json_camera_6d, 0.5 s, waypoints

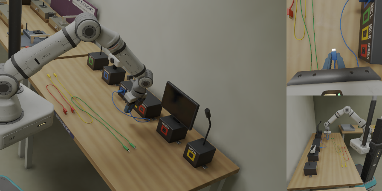R -75 71 1762, -38 67 64, 71 -23 66, 16. Base. Camera 1027, 20 -85 -49
{"arm": {"position": [-0.075, 0.071, 1.762], "rotation": [-0.588, -0.707, 0.393, 0.715, -0.226, 0.662], "gripper": 0.016}, "base": [0.000, 0.000, 0.000]}

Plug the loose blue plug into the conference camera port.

{"arm": {"position": [-0.135, 0.003, 1.856], "rotation": [0.009, -0.744, 0.668, 0.980, 0.138, 0.141], "gripper": 0.008}, "base": [0.000, 0.000, 0.001]}
